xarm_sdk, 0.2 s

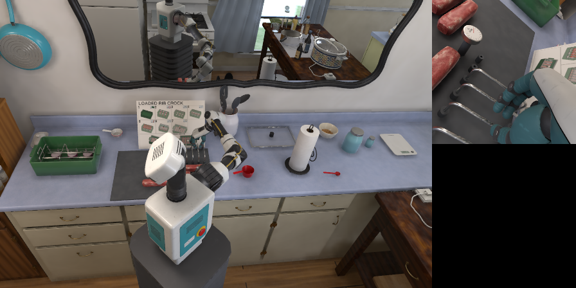R 417 -559 97, 2 3 -100, 65 76 3, 14, tips 15 32 125, 24 61 125, 6 61 125, -10 41 66, -21 39 60. Base. Camera -493 419 1312, 46 -59 -66, -74 -67 7
arm.set_servo_cartesian([416.9, -559.2, 97.2, 178.1, 0.0, 139.5])
arm.set_gripper_position(123)
arm.move_thumb(14.8, 32.2, 124.7)
arm.move_index(23.9, 61.1, 125.3)
arm.move_middle(6.4, 61.1, 125.3)
arm.move_ring(-10.2, 40.7, 66.0)
arm.move_little(-21.1, 39.2, 59.8)
base.move(0.0, 0.0, 0.0)

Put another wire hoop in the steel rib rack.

arm.set_servo_cartesian([415.3, -559.1, 89.2, 178.0, -0.1, 139.0])
arm.set_gripper_position(122)
arm.move_thumb(14.9, 32.2, 124.7)
arm.move_index(23.9, 61.2, 125.3)
arm.move_middle(6.4, 61.2, 125.2)
arm.move_ring(-10.2, 40.8, 65.9)
arm.move_little(-20.8, 39.2, 59.9)
base.move(0.0, -0.1, 0.0)
